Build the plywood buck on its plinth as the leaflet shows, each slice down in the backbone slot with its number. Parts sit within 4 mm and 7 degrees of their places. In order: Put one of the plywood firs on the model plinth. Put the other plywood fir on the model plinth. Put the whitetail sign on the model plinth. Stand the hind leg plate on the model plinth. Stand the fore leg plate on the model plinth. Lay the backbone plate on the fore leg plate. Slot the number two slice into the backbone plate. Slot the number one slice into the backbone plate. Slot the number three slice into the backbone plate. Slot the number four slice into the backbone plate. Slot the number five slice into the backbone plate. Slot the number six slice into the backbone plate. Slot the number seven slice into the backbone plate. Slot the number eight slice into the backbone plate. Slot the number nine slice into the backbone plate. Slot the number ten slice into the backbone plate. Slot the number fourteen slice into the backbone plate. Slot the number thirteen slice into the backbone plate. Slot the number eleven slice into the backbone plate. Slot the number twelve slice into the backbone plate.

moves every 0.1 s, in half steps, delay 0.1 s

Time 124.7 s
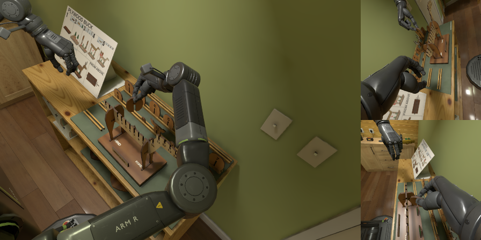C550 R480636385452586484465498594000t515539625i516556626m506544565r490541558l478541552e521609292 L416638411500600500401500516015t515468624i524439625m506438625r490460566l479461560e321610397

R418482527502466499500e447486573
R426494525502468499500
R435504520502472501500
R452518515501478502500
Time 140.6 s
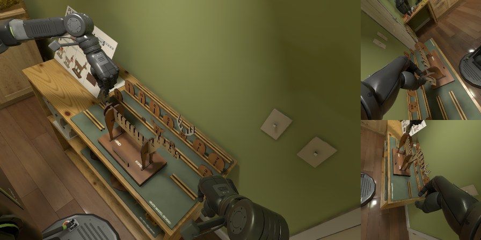C550 R535638296500600500481500598005t515532624i516562626m507543574r490540566l479539559e515609204 L454645396500600498424501565000t515461625i516444626m507456564r490458558l478459552e362614412

L498510501
hold
hold
hold
L498502501499504498500
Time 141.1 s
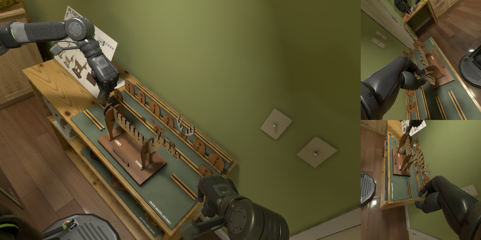C550 R535638296500600500481500598005t515532624i516562626m507543574r490540566l479539559e515609204 L454647396500600498424501565000t515461625i516444626m507456564r490458558l478459552e362615412

L498508501498506499500
L498512501
L498512501
L498512499
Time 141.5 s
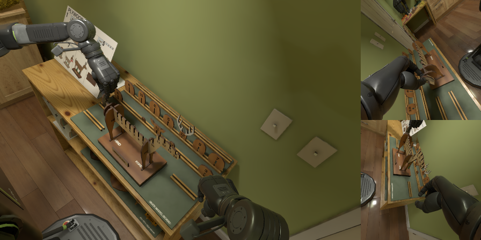C550 R535638296500600500481500598005t515532624i516562626m507543574r490540566l479539559e515609204 L454649396501600497426502567000t515461625i516444626m507456564r490458558l478459552e362616411

L498510499t501494498i501507498
Lt500498499i500503499
Lt500501500i500499500
Lt500501500
Lt500501500i500498500
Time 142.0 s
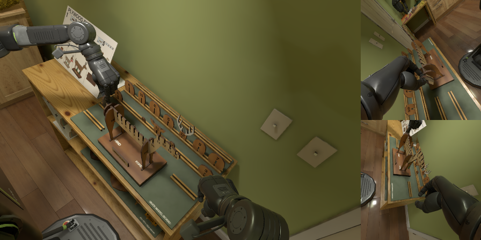C550 R535638296500600500481500598005t515532624i516562626m507543574r490540566l479539559e515609204 L454651396501600497426502567000t515462625i516443626m507456564r490458558l478459552e362617411

Lt500502500i499497500
Lt500505500i499495500m500500502r500500501l500500501
Li499497500r500500503l500500503
Lt500502500m500501507r500500504l500500503
Lr500499504l501502505
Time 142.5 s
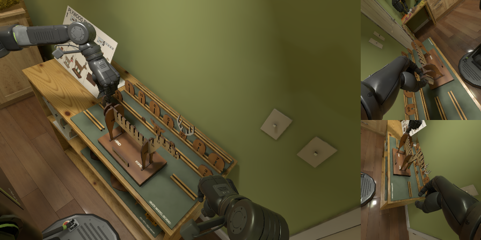C550 R535638296500600500481500598005t515532624i516562626m507543574r490540566l479539559e515609204 L454651396501600497426502567004t515467625i515439626m507456566r490458559l478459554e362617411

Li500500499m500499504r500502504l501502503
Lm500500502r500502504l501501503
Lm500500502
hold
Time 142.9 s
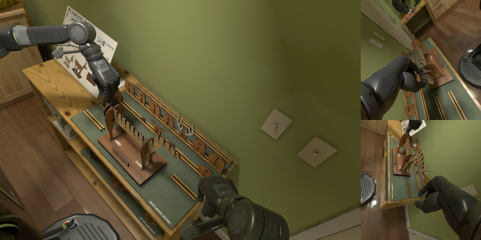C550 R535638296500600500481500598005t515532624i516562626m507543574r490540566l479539559e515609204 L454651396501600497426502567004t515467625i516439625m507456572r490459565l479461558e362617411

Lm500500502
R499496502500502500500 L498494501t500501499
R504490513501508502500 L498476501
R511486530501516504500 L494452502500498500500t500501500e501472502
R519502549502522508500 L476434509500486500500
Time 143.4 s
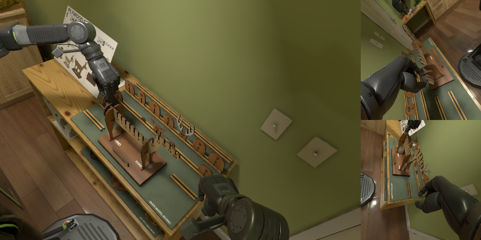C550 R535637297499600500483500599005t515532624i516562626m507543574r490540566l479539559e516609205 L454649396501600497426502567004t515467624i515439625m507457574r490460566l479461559e362617411

R523522562502528508500 L453430518502474501500
R523538570502532508500 L425440527502466501500
R524546572502532508500e522502544 L406456535500462500500
R526552572503534510500e524504545 L395470540500460500500
